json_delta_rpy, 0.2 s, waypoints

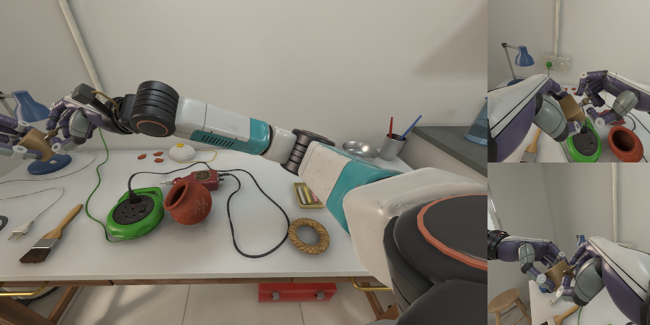R 621 -40 1033, 31 78 -54, 92 -11 37, 10, tips 17 27 104, 17 68 105, 6 36 87, -8 31 78, -18 32 70. L 626 -18 1024, -23 -68 -70, -94 33 -2, 39, tips 16 -18 122, 21 -73 123, 4 -72 123, -12 -65 119, -28 -67 108. Camera 139 -63 1202, 57 -59 -57, -72 -70 0

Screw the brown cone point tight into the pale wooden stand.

{"right": {"position": {"x": 1.6, "y": -0.8, "z": 1.5}, "rotation": {"roll": -5.5, "pitch": -12.6, "yaw": 9.4}, "grip": 0.10, "thumb": {"thumb_x": -0.2, "thumb_y": -0.2, "thumb_z": 0.9}, "index": {"index_x": 0.4, "index_y": 0.0, "index_z": 0.2}, "middle": {"middle_x": -0.1, "middle_y": 0.0, "middle_z": -0.7}, "ring": {"ring_x": 0.0, "ring_y": -0.3, "ring_z": -0.9}, "little": {"little_x": 0.2, "little_y": -0.4, "little_z": 0.0}}, "left": {"position": {"x": 0.3, "y": 0.1, "z": 0.1}, "grip": 0.26, "thumb": {"thumb_x": 3.6, "thumb_y": -37.9, "thumb_z": -13.9}, "index": {"index_x": -0.6, "index_y": 24.2, "index_z": -6.0}, "middle": {"middle_x": 0.6, "middle_y": 14.3, "middle_z": -5.1}, "ring": {"ring_x": 0.0, "ring_y": 0.1, "ring_z": 0.0}, "little": {"little_x": 0.0, "little_y": 0.6, "little_z": -0.2}}}
